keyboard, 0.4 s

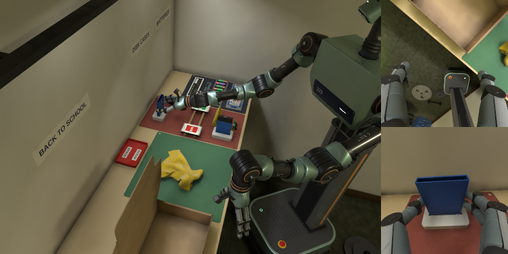R -97 1021 1278, -89 39 24, 27 0 96, 69, tips 0 -45 145, 12 42 146, -12 42 146. L 186 861 536, 0 100 0, -35 0 94, 126, tips 0 75 145, 12 -74 147, -12 -74 147. Base. Camera 1090, 4 67 74, 100 -6 0

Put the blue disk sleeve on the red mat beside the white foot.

R> f9 x15
